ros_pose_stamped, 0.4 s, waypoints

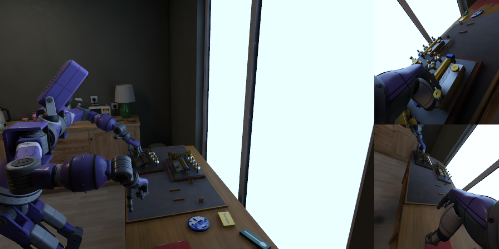R 471 -430 206, 0 0 -100, 54 84 0, 47, tips 15 4 124, 15 89 126, 7 43 74, -10 40 66. L 495 340 83, 2 -1 -100, -93 38 -2, 17, tips 15 -31 124, 24 -63 125, 5 -63 125, -10 -42 56. Base. Camera 453 -1262 748, 25 93 -27, 97 -26 0
right_pose: {position: {x: 0.4707, y: -0.4301, z: 0.2058}, orientation: {x: 0.282, y: 0.959, z: -0.001, w: 0.002}}
right_gripper: {position: 0.0473}
right_thumb: {thumb_x: 0.0150, thumb_y: 0.0040, thumb_z: 0.1243}
right_index: {index_x: 0.0151, index_y: 0.0893, index_z: 0.1256}
right_middle: {middle_x: 0.0065, middle_y: 0.0433, middle_z: 0.0741}
right_ring: {ring_x: -0.0099, ring_y: 0.0402, ring_z: 0.0657}
left_pose: {position: {x: 0.4950, y: 0.3402, z: 0.0830}, orientation: {x: -0.559, y: 0.829, z: -0.009, w: 0.006}}
left_gripper: {position: 0.0174}
left_thumb: {thumb_x: 0.0150, thumb_y: -0.0305, thumb_z: 0.1237}
left_index: {index_x: 0.0238, index_y: -0.0630, index_z: 0.1250}
left_middle: {middle_x: 0.0055, middle_y: -0.0629, middle_z: 0.1254}
left_ring: {ring_x: -0.0099, ring_y: -0.0422, ring_z: 0.0565}
base: {forward: 0.0000, left: 0.0000, turn_left: 0.000}

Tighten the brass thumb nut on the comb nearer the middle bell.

right_pose: {position: {x: 0.4708, y: -0.4305, z: 0.2054}, orientation: {x: 0.282, y: 0.959, z: -0.001, w: 0.002}}
right_gripper: {position: 0.0472}
right_thumb: {thumb_x: 0.0149, thumb_y: 0.0046, thumb_z: 0.1242}
right_index: {index_x: 0.0152, index_y: 0.0895, index_z: 0.1256}
right_middle: {middle_x: 0.0066, middle_y: 0.0433, middle_z: 0.0742}
right_ring: {ring_x: -0.0099, ring_y: 0.0402, ring_z: 0.0658}
left_pose: {position: {x: 0.4954, y: 0.3404, z: 0.0831}, orientation: {x: -0.343, y: 0.939, z: -0.008, w: 0.008}}
left_gripper: {position: 0.0025}
left_thumb: {thumb_x: 0.0152, thumb_y: -0.0429, thumb_z: 0.1199}
left_index: {index_x: 0.0233, index_y: -0.0576, index_z: 0.1230}
left_middle: {middle_x: 0.0055, middle_y: -0.0555, middle_z: 0.1225}
left_ring: {ring_x: -0.0108, ring_y: -0.0429, ring_z: 0.0558}
